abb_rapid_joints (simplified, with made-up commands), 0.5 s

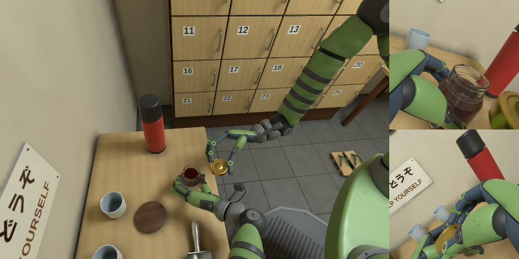R joints -16 53 -1 123 140 60 -117, 537 146 144, -8 94 -34, 98 13 13, 55, tips 16 6 146, 23 73 144, 6 79 144. L joints 64 76 53 137 -8 -76 -16, 604 208 51, 69 -49 -53, -64 -75 -14, 70, tips 14 3 147, 23 -81 144, 6 -83 144. Torso joints 477. Camera 434 467 720, 35 -51 -78, -79 -61 5
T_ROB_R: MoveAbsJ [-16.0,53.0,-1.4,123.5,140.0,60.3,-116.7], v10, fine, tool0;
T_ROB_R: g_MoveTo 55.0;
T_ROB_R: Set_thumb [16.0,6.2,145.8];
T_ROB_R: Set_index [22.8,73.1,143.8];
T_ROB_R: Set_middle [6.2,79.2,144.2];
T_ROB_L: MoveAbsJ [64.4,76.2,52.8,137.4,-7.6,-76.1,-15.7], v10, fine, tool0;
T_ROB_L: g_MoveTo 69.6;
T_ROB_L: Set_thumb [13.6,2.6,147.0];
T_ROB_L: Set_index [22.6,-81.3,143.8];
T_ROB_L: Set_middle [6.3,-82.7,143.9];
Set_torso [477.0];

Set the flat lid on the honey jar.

T_ROB_R: MoveAbsJ [-17.2,60.3,0.6,105.5,131.2,50.7,-106.5], v200, fine, tool0;
T_ROB_R: g_MoveTo 40.1;
T_ROB_R: Set_thumb [15.8,9.0,146.0];
T_ROB_R: Set_index [22.8,73.4,143.8];
T_ROB_R: Set_middle [6.3,74.9,143.8];
T_ROB_L: MoveAbsJ [64.5,78.2,50.2,136.7,-10.7,-77.0,-15.0], v40, fine, tool0;
T_ROB_L: g_MoveTo 53.8;
T_ROB_L: Set_thumb [17.6,-28.7,149.9];
T_ROB_L: Set_index [21.0,-55.7,137.4];
T_ROB_L: Set_middle [5.4,-68.8,139.9];
